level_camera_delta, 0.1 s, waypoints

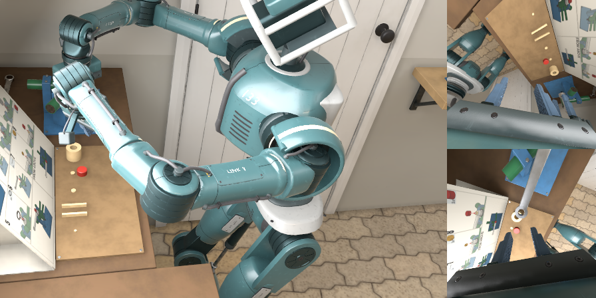R -239 861 1127, 1 100 1, 70 -1 71, 38. L -150 797 933, 19 92 36, -87 -1 50, 56. Base. Camera 1040, 10 64 76, 99 -16 0

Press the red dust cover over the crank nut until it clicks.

R519568444499467500500 L541481415487531509500 B501501500
